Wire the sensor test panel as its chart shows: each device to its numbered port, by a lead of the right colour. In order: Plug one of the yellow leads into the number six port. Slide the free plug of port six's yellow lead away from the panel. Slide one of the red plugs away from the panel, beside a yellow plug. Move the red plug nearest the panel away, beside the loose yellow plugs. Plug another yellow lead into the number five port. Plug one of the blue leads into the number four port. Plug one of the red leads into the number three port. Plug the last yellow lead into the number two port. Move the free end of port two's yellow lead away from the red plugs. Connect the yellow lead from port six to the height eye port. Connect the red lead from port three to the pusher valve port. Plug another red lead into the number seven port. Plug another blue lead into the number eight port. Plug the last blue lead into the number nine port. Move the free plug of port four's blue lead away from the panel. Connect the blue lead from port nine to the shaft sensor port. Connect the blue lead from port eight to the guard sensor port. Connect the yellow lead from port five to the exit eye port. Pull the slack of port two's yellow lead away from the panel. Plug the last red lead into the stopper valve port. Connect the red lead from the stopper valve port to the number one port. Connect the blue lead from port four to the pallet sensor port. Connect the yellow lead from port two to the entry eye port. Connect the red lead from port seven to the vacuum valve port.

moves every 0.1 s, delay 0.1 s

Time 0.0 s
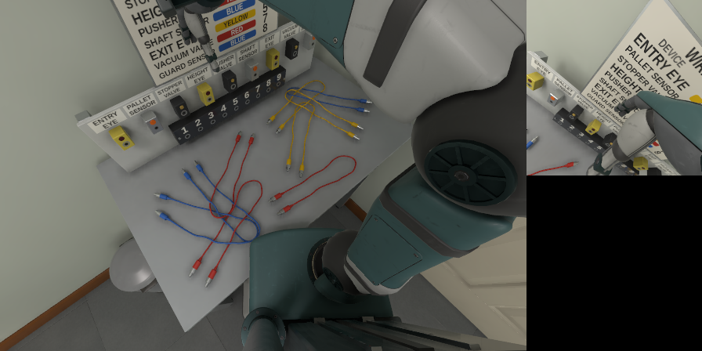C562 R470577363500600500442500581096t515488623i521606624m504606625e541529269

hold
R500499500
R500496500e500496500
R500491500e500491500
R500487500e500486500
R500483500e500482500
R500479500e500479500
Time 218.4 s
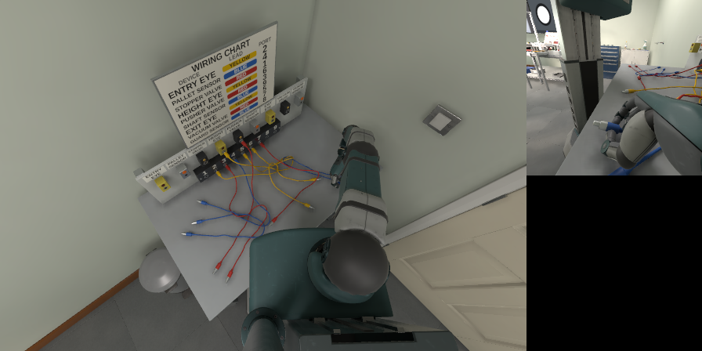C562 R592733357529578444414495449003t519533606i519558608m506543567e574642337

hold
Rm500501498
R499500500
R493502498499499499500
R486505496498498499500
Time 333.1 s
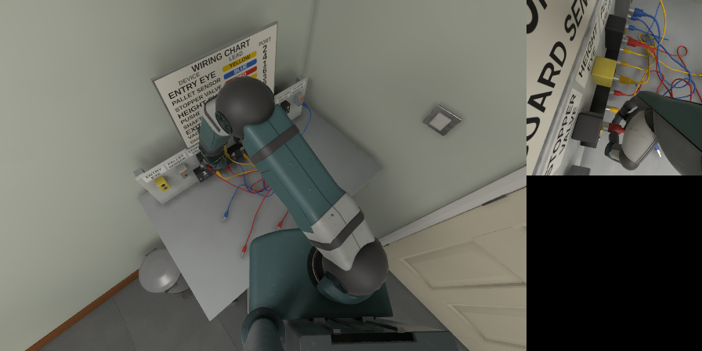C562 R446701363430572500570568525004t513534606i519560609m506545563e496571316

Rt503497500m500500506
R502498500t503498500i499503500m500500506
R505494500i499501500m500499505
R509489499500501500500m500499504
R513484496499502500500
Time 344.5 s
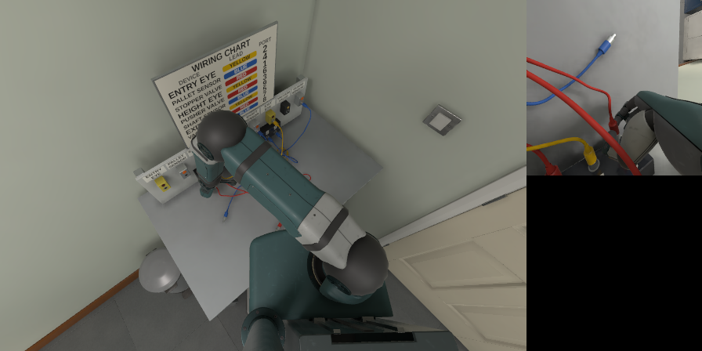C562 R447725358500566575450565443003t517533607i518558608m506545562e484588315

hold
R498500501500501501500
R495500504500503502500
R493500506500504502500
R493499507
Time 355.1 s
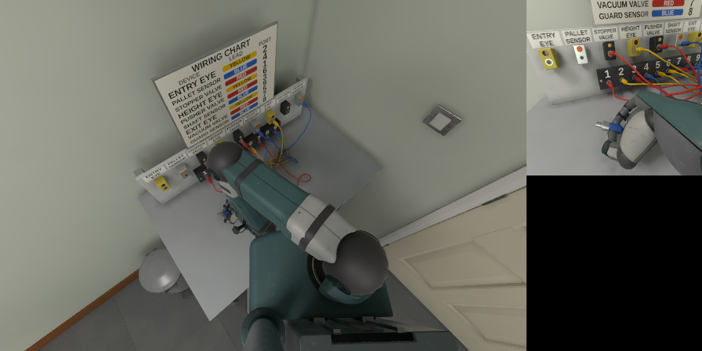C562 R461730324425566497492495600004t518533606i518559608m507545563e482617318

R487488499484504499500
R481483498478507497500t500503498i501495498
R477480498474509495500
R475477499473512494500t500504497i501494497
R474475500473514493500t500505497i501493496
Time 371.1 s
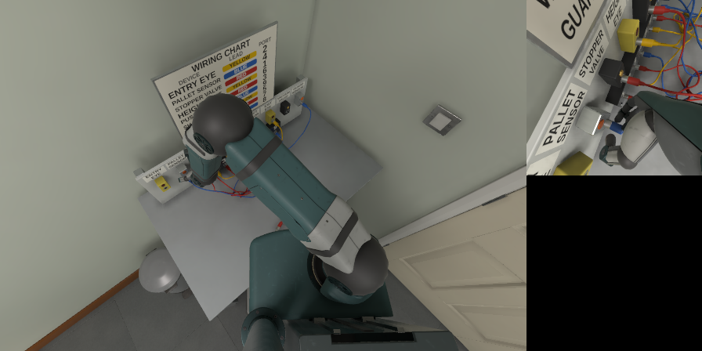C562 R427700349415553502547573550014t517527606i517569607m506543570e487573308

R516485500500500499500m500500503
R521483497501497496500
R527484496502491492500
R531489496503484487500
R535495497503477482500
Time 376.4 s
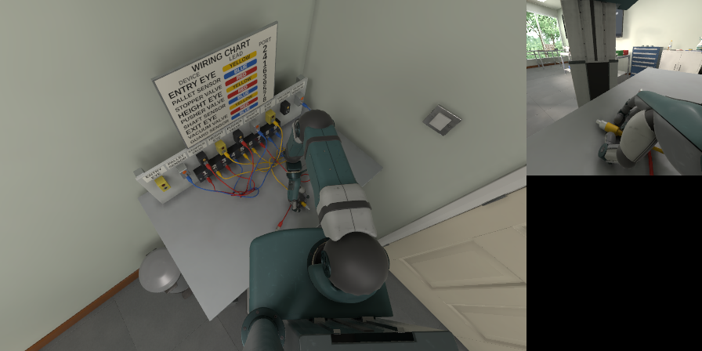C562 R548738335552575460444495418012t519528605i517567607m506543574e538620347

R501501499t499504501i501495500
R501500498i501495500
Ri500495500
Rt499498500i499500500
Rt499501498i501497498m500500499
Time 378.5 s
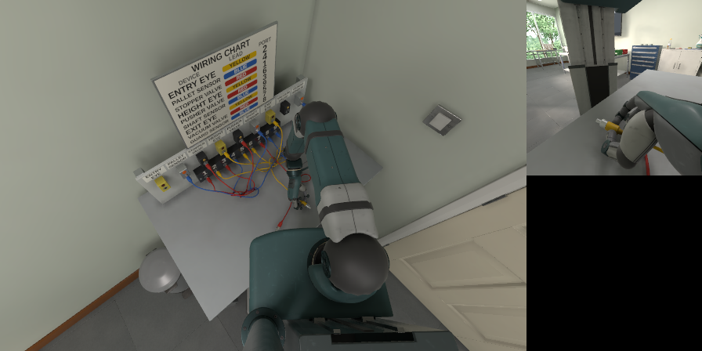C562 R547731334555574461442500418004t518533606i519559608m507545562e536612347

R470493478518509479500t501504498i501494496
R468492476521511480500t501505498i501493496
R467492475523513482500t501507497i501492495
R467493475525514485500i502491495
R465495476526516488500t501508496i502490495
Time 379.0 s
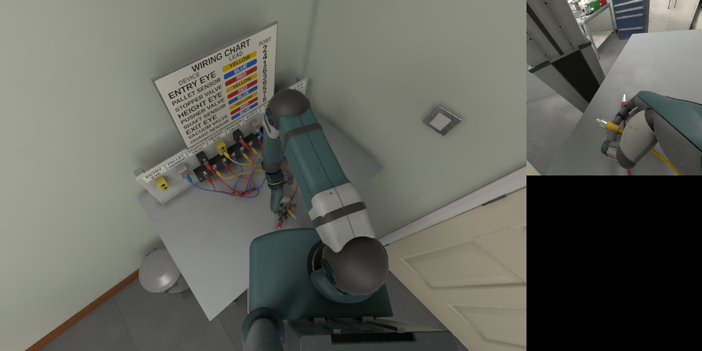C562 R533728324573562473439543434003t519533606i518559608m507545562e515597340

R464496477527518492500t501509496
R463497478526519497500
R463498479525521501500i502490494
R462499479524523505500
R462499481521524509500
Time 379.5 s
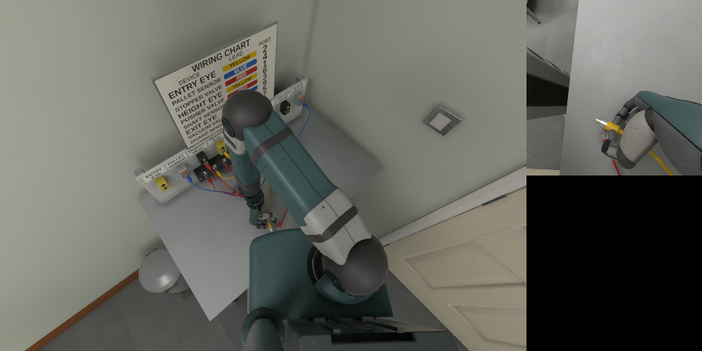C562 R510725309575563478434575490003t518534606i519558608m507545562e494584323

R462500483518523512500
R462501485515522514500
R462501487511521515500
R462502489508520515500
R461503490506519516500
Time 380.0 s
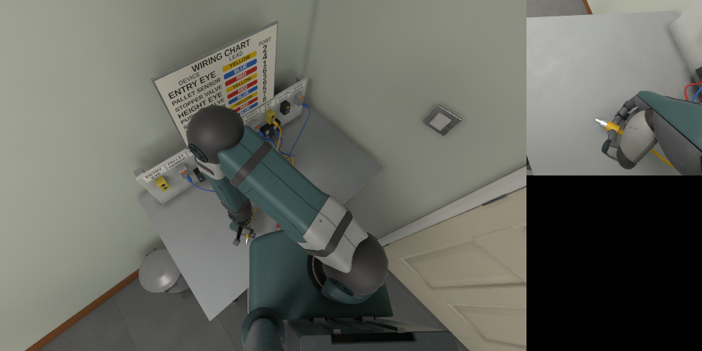C562 R488726300549583474427556540002t518534605i519558608m507545562e483578307

R461503490504519517500
R461503490502518518500
R463504491501516517500
R465504493499515516500
R467503495498512513500t503508497
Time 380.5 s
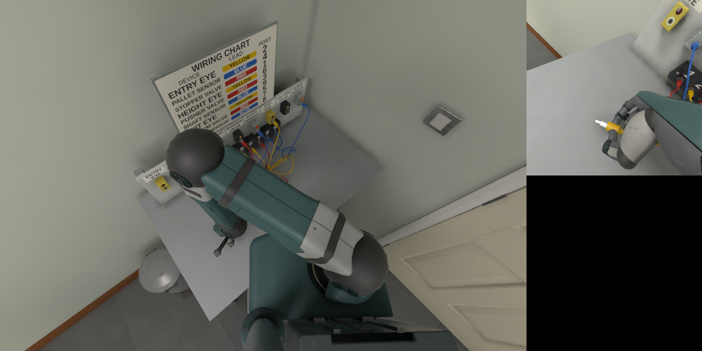C562 R466728295513594469433531567002t517534605i519558608m507545562e475582297

R469503497498509510500
R470502499498507508500
R472502500498506506500
R473502501498505506500
R473502501498505506500
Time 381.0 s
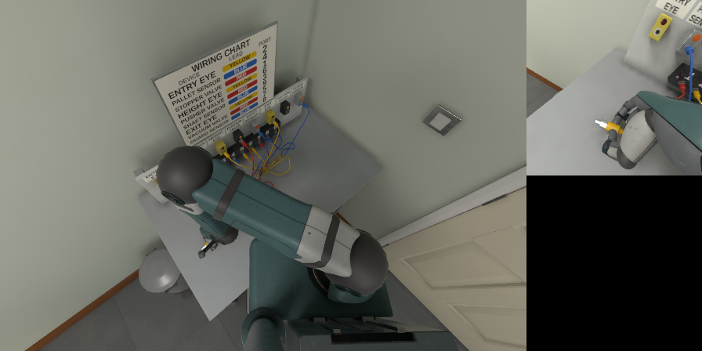C562 R449729293490593464440523577002t518534605i519558608m507545562e471586292

R473502501497505505500
R473502501497505505500
R474502501497505505500
R475502501497505505500
R478502502498504504500
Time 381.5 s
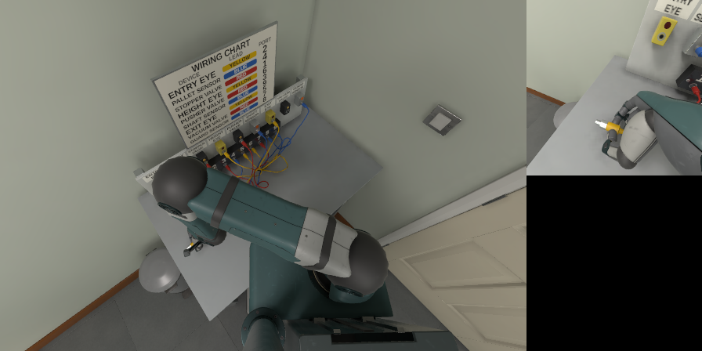C562 R434729292478589461446522581002t518534605i519558608m507545562e469590289

R483502502499503503500
R491501501499502502500
R496501501t504508497
hold
hold
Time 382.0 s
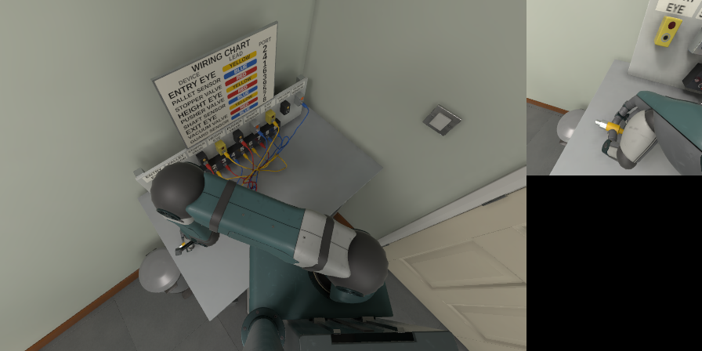C562 R427730292471587460449522583002t518534605i519558608m507545562e468592288

hold
hold
hold
hold
hold
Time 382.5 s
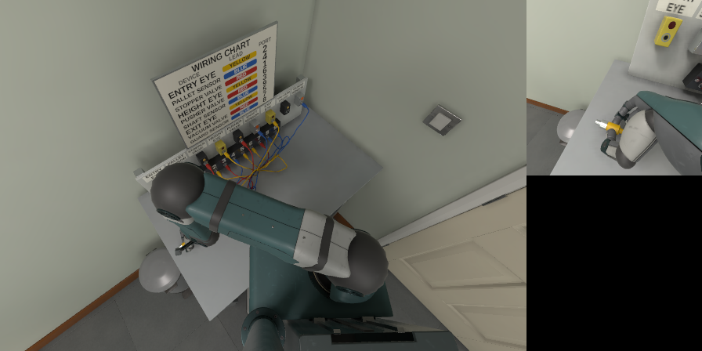C562 R427730292471587460449522583002t520534606i519558608m507545562e468592288

hold
hold
hold
hold
R496495505497504499500
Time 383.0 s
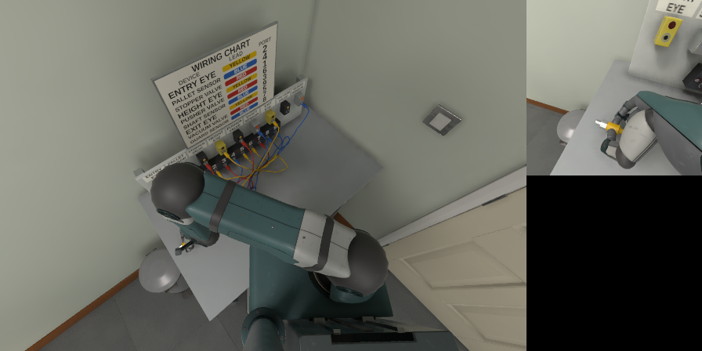C562 R427730292471587460449522583002t520534606i519558608m507545562e468592288

R491489508494509499500
R487484510491513500500
R485482512490517500500
R484480514489519500500
R485479515488520500500
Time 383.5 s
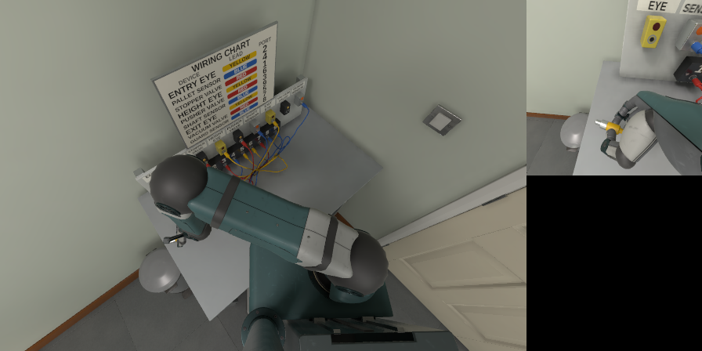C562 R421722296462581455468534588002t520534606i519558608m507545562e470586288

R488479516487523500500
R490479518487525502500
R493479520487527503500
R496480521486528504500
R499482522486529505500
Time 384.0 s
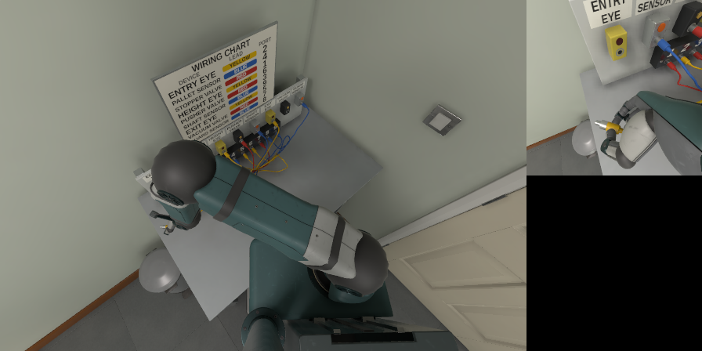C562 R415710304439568459506555583002t520534606i519558608m507545562e474578289

R501483524487530506500
R503485525487530506500
R505486525487529505500
R506489525488527505500
R505492524490524505500
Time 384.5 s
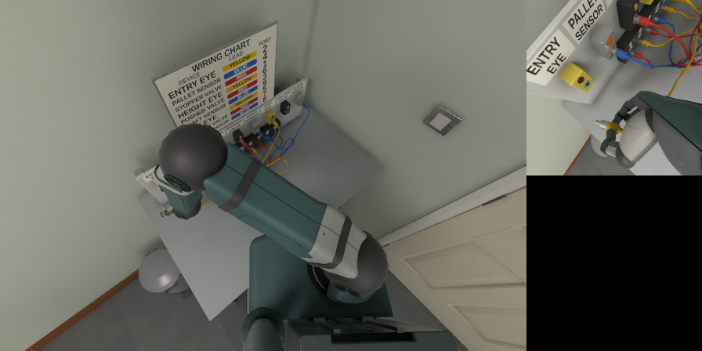C562 R415702317417553484537575554003t520534606i519558608m507545562e478572292

R503497523492518503500t501506498i501491495
R500500522495513502500t500503499i500494497
R498502518498507501500t499502500i500495498
R498502514499503500500i501496498
R499501508t498504498i501495498
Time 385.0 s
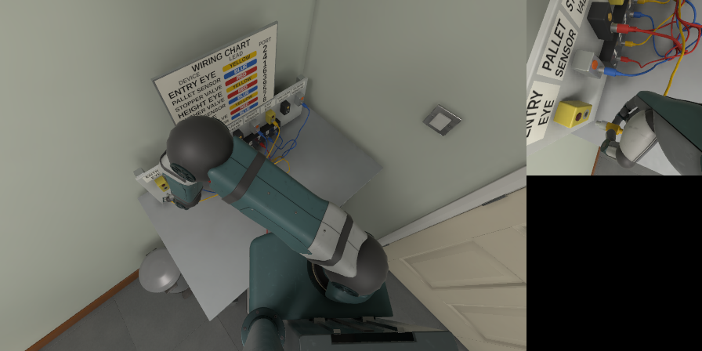C562 R415701328412548501545582536003t519533606i518558608m507545562e480572296

R500501504500501500500
hold
hold
hold
hold
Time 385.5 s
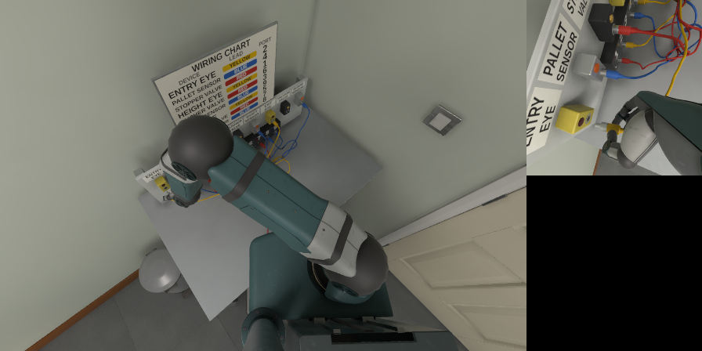C562 R415701329412548502546582535003t517534606i518558608m507545562e480573297

hold
hold
hold
hold
R498499502498505502500
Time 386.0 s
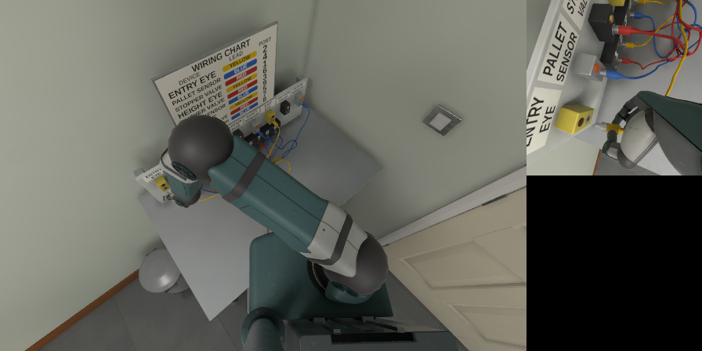C562 R415701329412548502546582535003t517534606i518558608m507545562e480573297

R496499504496510503500
R496500505495511503500
R496500506496509503500
R495500506498505502500
R495500506
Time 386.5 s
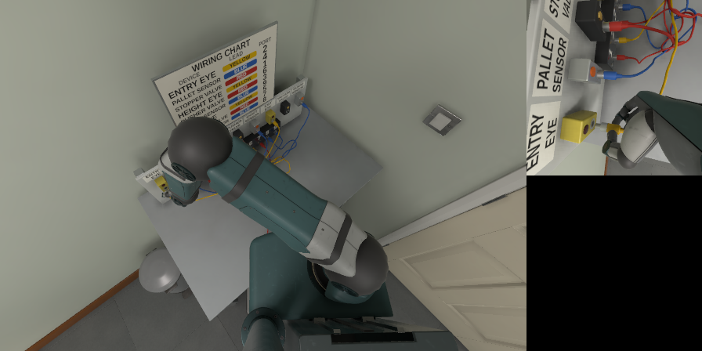C562 R413701332411544512546586523003t517534606i518558608m507545562e480574297

R496499506500501500500
R497499506
R497499504t501505498i501493497
Rt502506498i502492496
Rt502507497i502491495
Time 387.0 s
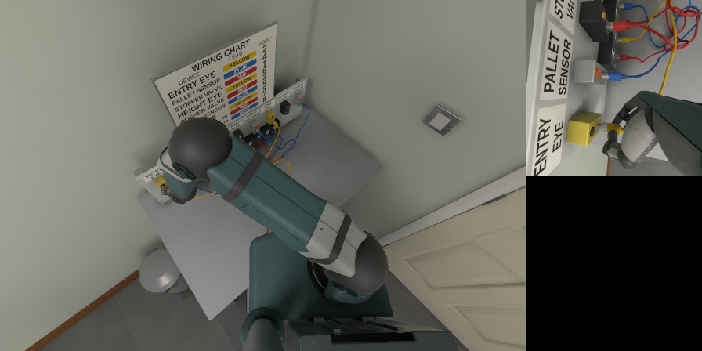C562 R411701334411544513546586522003t517534606i518559608m507545562e479575298

Rt502508497i502490495
Rt502509496i501489495
hold
Rt502512494i502487493m500500501
R497500503t503518490i504482488
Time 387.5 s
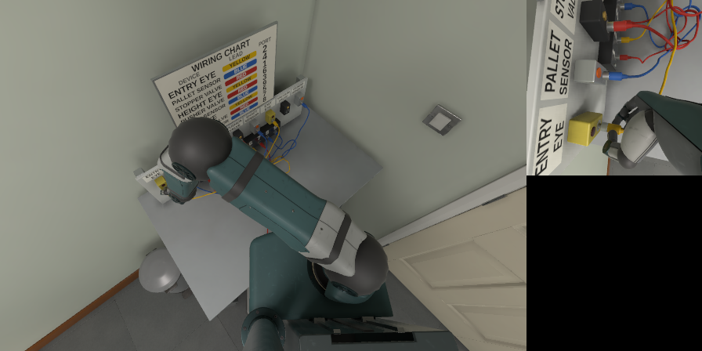C562 R411701334411544513546586522002t517534606i518558608m507545562e479575298

R495500505500500499500t503519489i504481487
R493500507
R492500508t504519489i504480487
R491500509
R491500508
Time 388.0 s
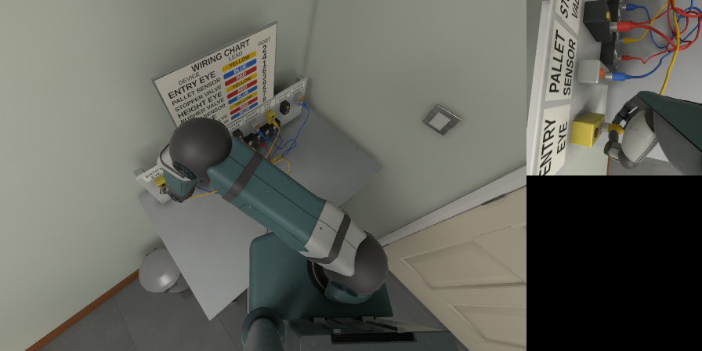C562 R410701336412545513547586522002t515535605i518558608m507545563e479576299

hold
R492500506
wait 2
R495500502500499500500i504481488
R498500499t505513494i503486492m500499502
R498500499t504502499i501498497m500500506
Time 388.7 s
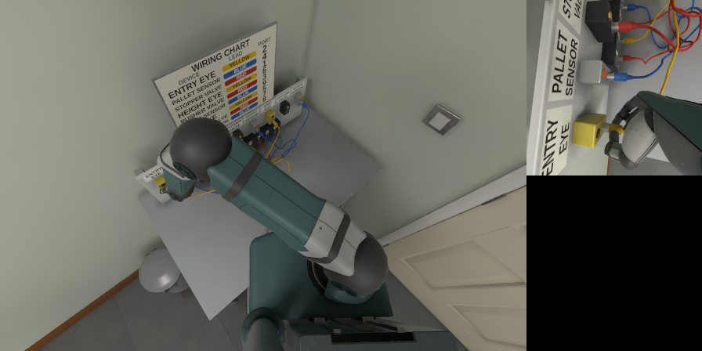C562 R410701336412545513547585522002t514535605i518558608m507545563e479576300

Rt503494501i499507500m500499510
Rt503492502i499509500m500499509
Rt502492502i499508500m499500507
Rt500497500i499503500
Rm499501505
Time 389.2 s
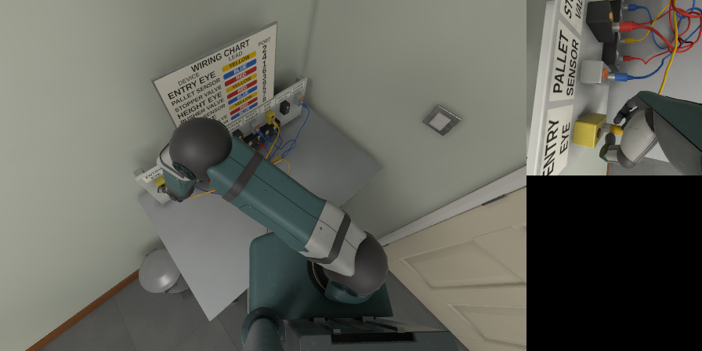C562 R410701335412545512547586522013t518527607i517567608m506543572e479576298

R499501499i500499500
hold
R499502501
Rt500501500i500499500m501501503
R502499501t500502499i500498499m501500500
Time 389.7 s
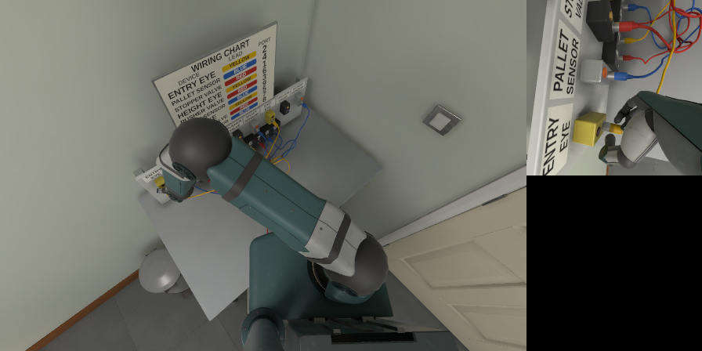C562 R409700335412545512547585522013t517527606i517567608m506543574e479575298

R506495502500501501500t500505498i501496498m500500498
R512490501500501500500t500501500i500499500m500500499
R518485498500501500500t500499501i500501501
R524484492499501498500
R528486484497501496500
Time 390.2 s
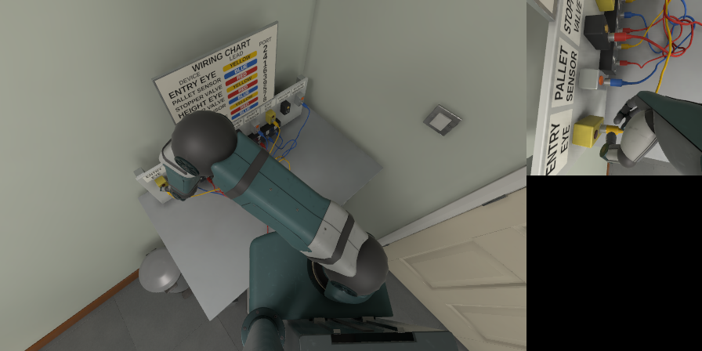C562 R415696335412545514547585522010t517529606i518565607m506543574e482571298

R533491477495500493500
R539497471494500490500
R543503469492501487500
R545508470491502485500
R547513472490502483500
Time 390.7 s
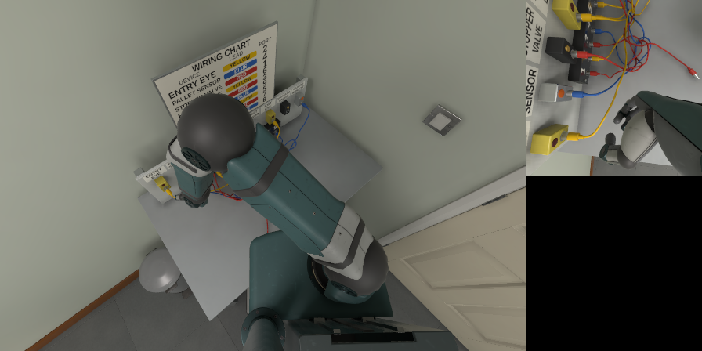C562 R434693323419558510559579513012t517528607i518566608m506544574e489559294

R548517475489503481500
R548519477488504479500
R548520479488504479500
R547520481489505480500
R545520483490506481500
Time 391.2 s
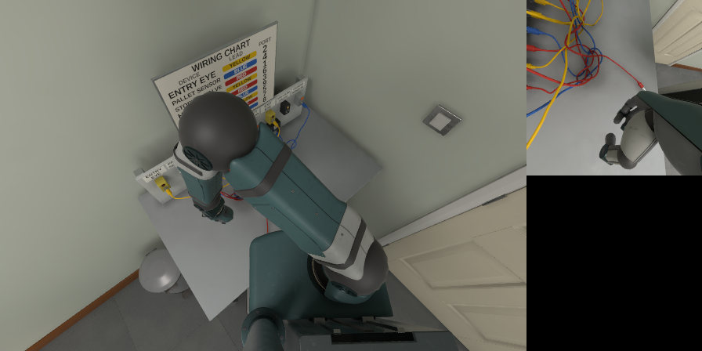C562 R460703309444583500583556496012t517528607i518566608m506544574e489559294

R544520485490506482500
R543520487491506483500
R542519488491507484500
R542519488491508484500
R541520488491508484500
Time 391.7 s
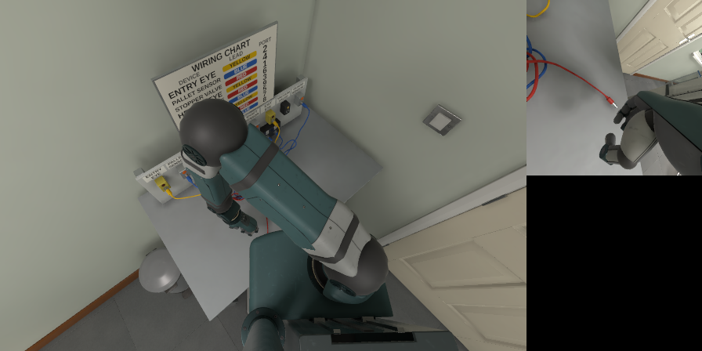C562 R485714301472595489594525478012t517528607i518566608m506544574e485569301

R538521489491508485500
R532521491493507488500
R525522493494506491500
R517522495496504494500
R508520497498502497500
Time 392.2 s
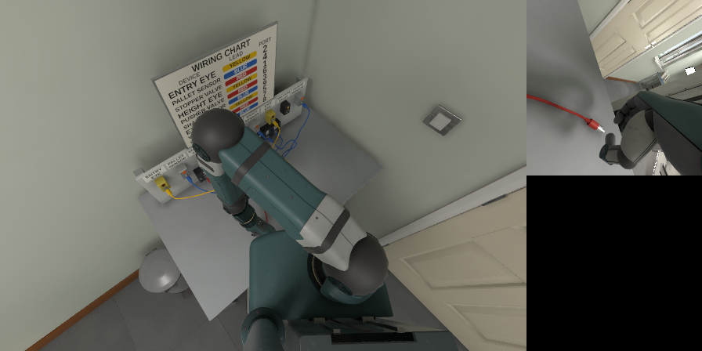C562 R504725296493597477593498463012t517528607i518566608m506544574e483586312

R503514499500501499500
R501506499
hold
R500500500500500500500
hold
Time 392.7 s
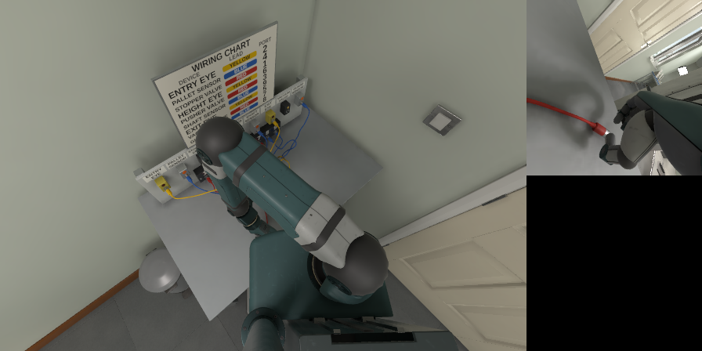C562 R507731295495597476592495461012t517528607i518566608m506544574e482593315

hold
hold
hold
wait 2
R501500502491495502500
R502501505482490504500
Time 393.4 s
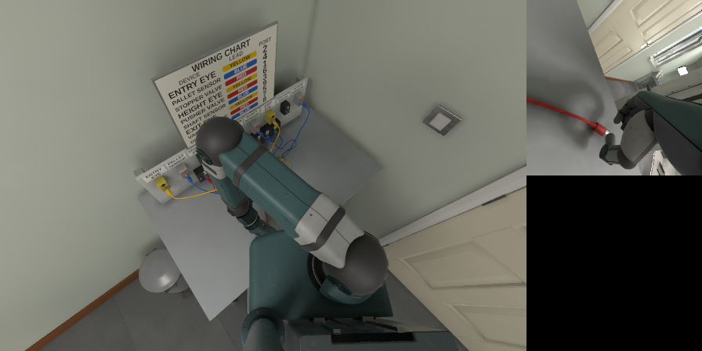C562 R507731295495597474592495462012t517528607i518566608m506544574e482593315

R503503507477487506500
R502505506475487507500
R501508504481490505500
R500511502488494504500
R500512501
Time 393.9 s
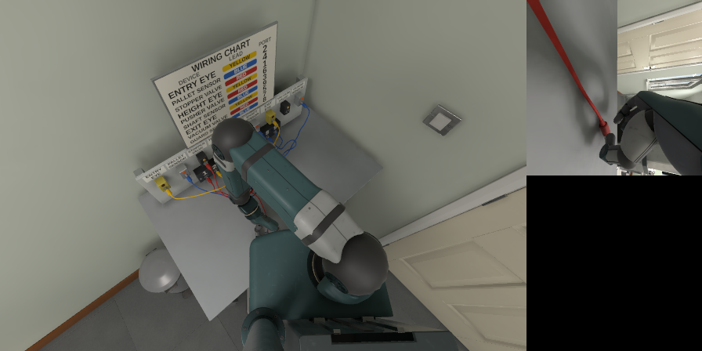C562 R508733297495579439598494484012t517528607i518566608m506544574e487602323

R500512500
R500507500
hold
R501502500
hold
Rt502504501i500495500
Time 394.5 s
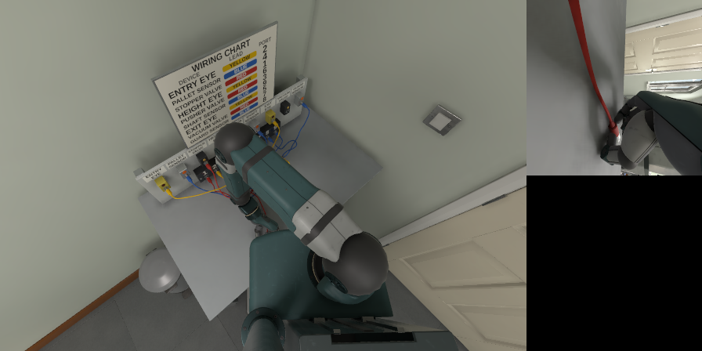C562 R507737297495578437599495485011t516529606i518566608m506544574e488607324

R501501500
R501500500
R500500500i501495500
R500500500t501502500i500495500
Rt501502500i500498500
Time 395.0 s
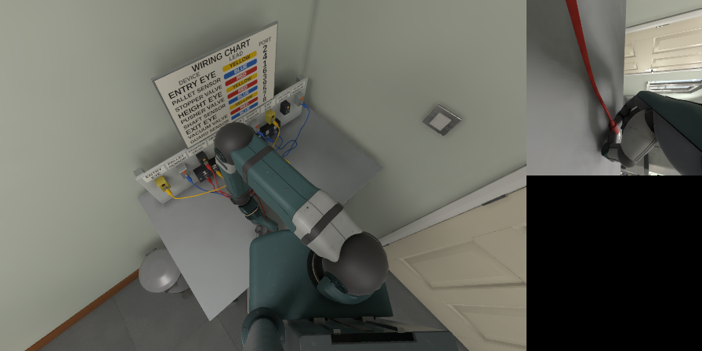C562 R508737297495578437599495485005t517532606i518560608m506544574e488607324

Rt501501499i501498498
Rt501505497i501494496m500500497
Rt502508496i502491495
Rt501504498i501495497m500500497
R501498500t500501500i500497499m500500497
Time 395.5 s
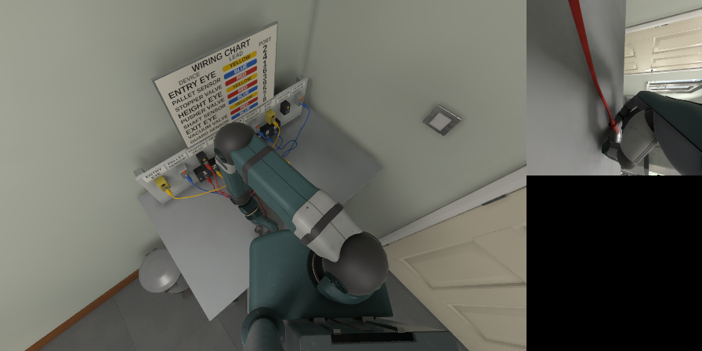C562 R508737297495578437599495485003t518534605i519559607m507544571e488607324

R500494500m500500497
R500490500m500500497
R500487500t500503499i501494498m500500497
R501486500
R501491500m500500497
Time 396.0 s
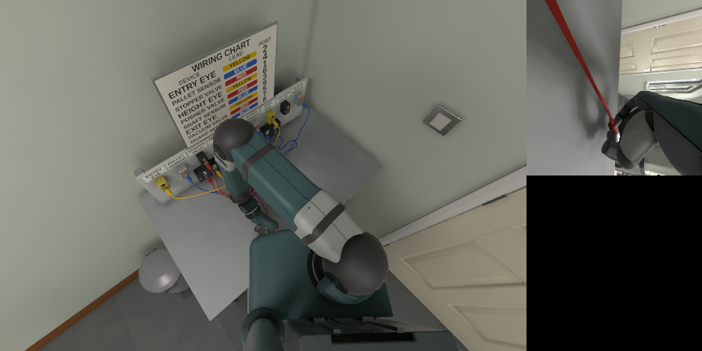C562 R507732297495578438599495485003t518533606i518559608m507544567e488603324

hold
hold
Rm500501498
R501499501499500501500
R505495506496499507500
R509490512492498515500
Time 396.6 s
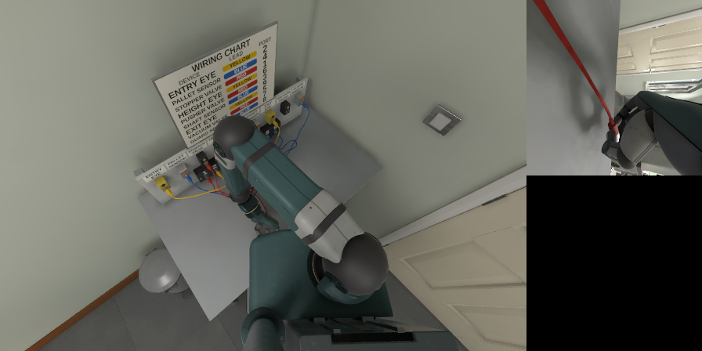C562 R508731297495578437599495485003t518533606i518559608m507544563e489601324

R514485517491496523500
R517483521491494528500t499504498i501494497
R518483523493491530500
R519485524497489531500t500505498i502493496
R519488525502487531500t500506497i501492495
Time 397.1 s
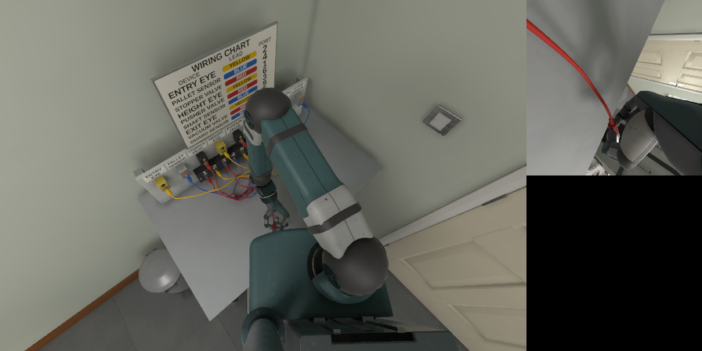C562 R514722306471559425593535492003t517533606i518559608m507545563e508591335

R520491525506485529500t501507497i502491495
R520494525509482527500t501508496i502490494
R520495526511479525500t500509496i502489494
R519495527513477522500
R519495526515475519500
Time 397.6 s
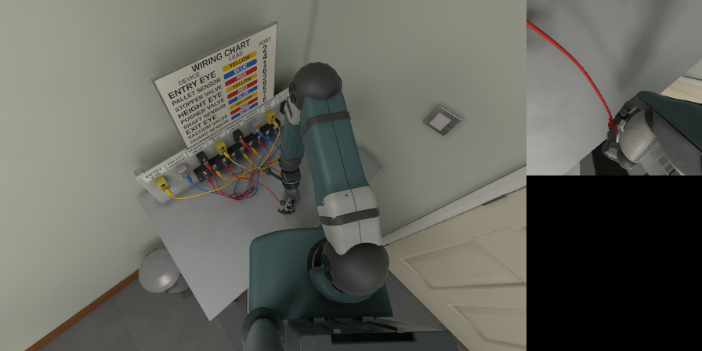C562 R524718318465550421565574519003t518533606i519559608m507545563e531580339

R519495526516473516500
R519495527516471513500
R517495528516469510500
R516495528516469508500
R514495527516469505500
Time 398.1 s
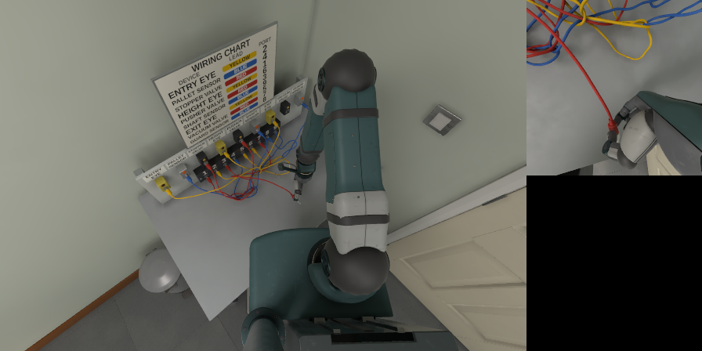C562 R536716333487564424519576561003t517533606i518559608m507545563e542573336

R513495528516469503500
R513495528516469501500
R513495528516469499500
R513495528516468497500
R513495528515469495500
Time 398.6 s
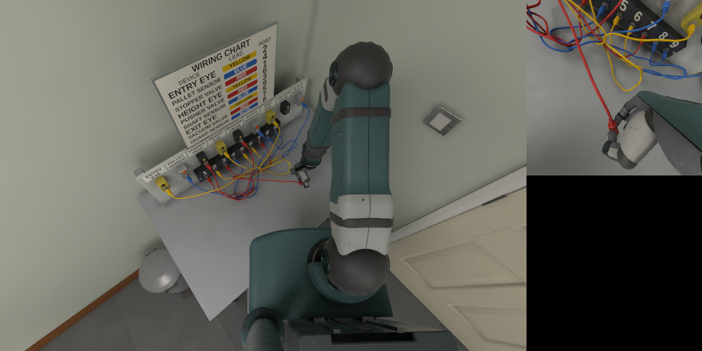C562 R546714351524585453468553579003t517533606i518559608m507545563e546568334

R513495528515469493500
R513495528515470491500
R512495530514471489500
R512494532511471488500
R511494535508472487500
